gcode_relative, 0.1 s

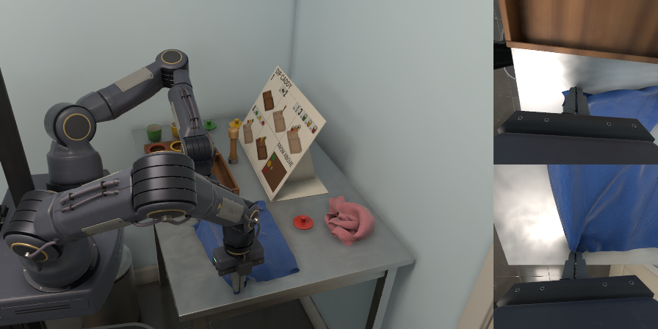R 454 -181 24, 0 0 -100, 97 23 0, 2. L 386 87 25, 0 1 -100, 99 16 0, 2. Base. Camera 323 -946 900, 15 81 -56, 98 -17 2

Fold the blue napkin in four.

T1 G91 G1 X-3.5 Y0.1 Z16.7 A0.0 B0.0 C0.0 S2.5
T2 G91 G1 X-2.2 Y0.8 Z16.6 A0.0 B0.0 C-0.4 S2.8
